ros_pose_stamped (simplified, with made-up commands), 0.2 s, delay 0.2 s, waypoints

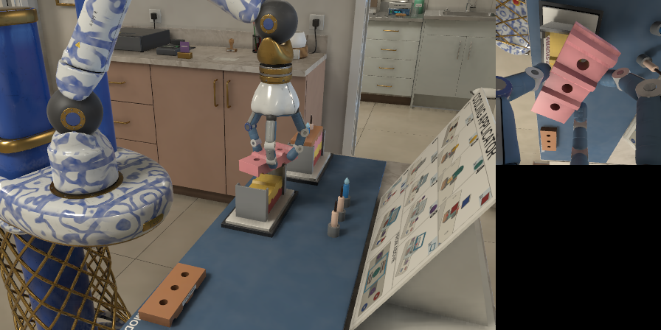R 466 154 131, 1 1 -100, 99 -13 1, 55, tips 0 -42 147, 26 19 145, -26 19 145. Base. Camera 895 -534 473, -53 74 -41, 81 58 0
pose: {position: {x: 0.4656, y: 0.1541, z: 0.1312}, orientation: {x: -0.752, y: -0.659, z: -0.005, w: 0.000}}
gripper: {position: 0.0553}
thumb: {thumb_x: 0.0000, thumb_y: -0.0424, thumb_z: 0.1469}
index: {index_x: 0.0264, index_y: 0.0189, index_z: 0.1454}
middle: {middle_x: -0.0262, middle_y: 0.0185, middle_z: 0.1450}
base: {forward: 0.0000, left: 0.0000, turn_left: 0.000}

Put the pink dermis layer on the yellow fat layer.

pose: {position: {x: 0.4580, y: 0.1450, z: 0.1259}, orientation: {x: -0.623, y: -0.782, z: -0.002, w: 0.001}}
gripper: {position: 0.0400}
thumb: {thumb_x: 0.0000, thumb_y: -0.0274, thumb_z: 0.1439}
index: {index_x: 0.0224, index_y: 0.0090, index_z: 0.1434}
middle: {middle_x: -0.0225, middle_y: 0.0093, middle_z: 0.1429}
base: {forward: 0.0000, left: -0.0006, turn_left: 0.000}
